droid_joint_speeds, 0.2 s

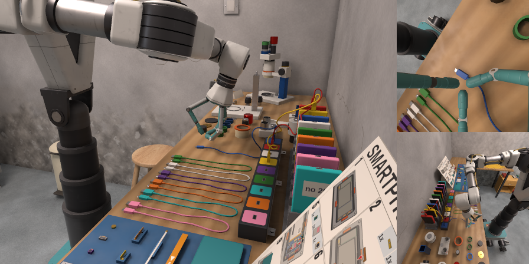R joints 84 7 -100 98 101 -81 86, 397 122 27, -34 -2 -94, 94 5 -34, 12, tips 0 -13 167, 11 6 168, -10 6 167. Torso joints 376. Base. Camera 611 -766 409, -23 90 -36, 97 25 -1

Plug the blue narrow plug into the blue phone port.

[-0.15, -0.09, -0.10, -0.17, -0.13, 0.05, -0.20, 0.93, 0.000, 0.000, 0.000, 0.000, 0.000, 0.000, 0.000, 0.000, 0.000, 0.000, 0.000, 0.000, 0.00]
